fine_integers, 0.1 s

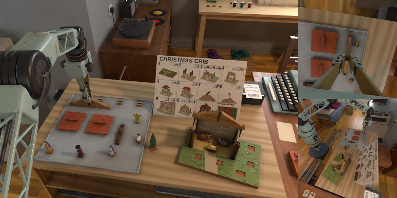R 1044 191 75, 0 0 -100, 100 0 0, 17. Base. Camera 185 -286 888, 73 13 -67, 16 -99 -2
104403,19079,7520,22132,22216,7,1687,0,0,0

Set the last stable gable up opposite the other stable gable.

104403,19079,8320,22132,22217,7,13,-2,-10,2
